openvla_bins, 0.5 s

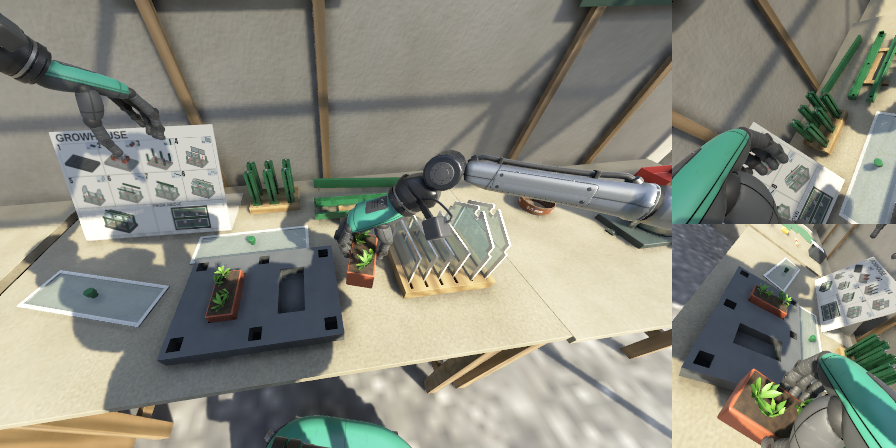R 55 59 464, 1 72 69, -98 -11 13, 49, tips 15 14 124, 21 78 126, 4 78 125, -12 78 122, -28 74 109. L -383 -161 433, 2 71 70, -45 63 -63, 64, tips 15 -7 125, 21 -86 125, 4 -86 125, -13 -87 122, -28 -89 109. Base. Head 7 37. Camera 492, -2 -72 -70

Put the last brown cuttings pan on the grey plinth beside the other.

113 130 124 128 127 127 90 128 128 128 128 128 128 128 128 128 128 128 128 128 128 128 128 128 128 128 128 128 172 128 128 128 128 128 128 128 128 128 128 128 128 128 128 128 128 128 128 128 128
